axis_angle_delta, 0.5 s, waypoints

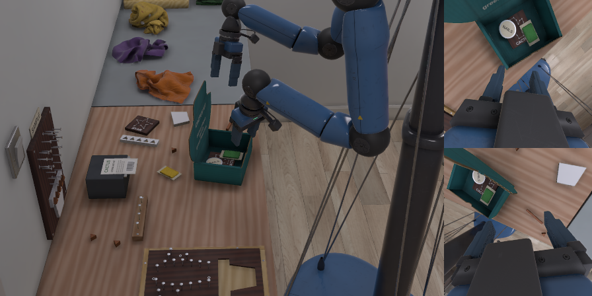R 520 -119 208, 4 29 -96, 82 -55 -14, 94. L 364 112 169, 24 -24 -94, -50 -86 9, 48. Base. Camera -151 1496 1173, 32 -75 -58, -92 -38 -1

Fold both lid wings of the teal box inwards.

right position: 0.2 0.4 0.0; rotation: -0.85 0.53 0.06 0.2
left position: 0.2 0.3 -0.1; rotation: -0.82 0.57 -0.03 0.2
base: -0.4 -3.2 3.6
